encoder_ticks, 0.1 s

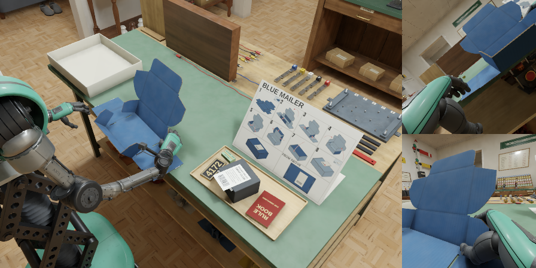R joints 10 17 -17 62 121 -34 -68, 516 -109 841, 25 76 -60, 90 5 44, 22, tips 17 32 124, 21 69 125, 4 67 125, -12 64 122, -26 65 109. L joints -22 59 -44 109 -79 -46 125, 314 251 830, 56 -3 -83, -82 8 -56, 71, tips 15 -6 125, 21 -90 125, 4 -93 125, -12 -93 121, -27 -94 107. Torso joints 399. Base. Camera -26 -940 1847, 47 53 -71, 74 -67 0
2162,2237,1859,2755,3423,1663,1279,22,17,32,124,21,69,125,4,67,125,-12,64,122,-26,65,109,1796,2719,1545,3286,1148,1520,3475,71,15,-6,125,21,-90,125,4,-93,125,-12,-93,121,-27,-94,107,399,0,0,2048

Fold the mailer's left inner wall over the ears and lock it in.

2164,2235,1859,2750,3424,1662,1277,24,15,29,124,21,70,125,4,67,125,-12,64,122,-27,65,109,1828,2829,1589,3436,1508,1592,3221,76,15,-2,124,21,-93,125,4,-93,125,-12,-93,121,-27,-94,107,399,0,0,2048
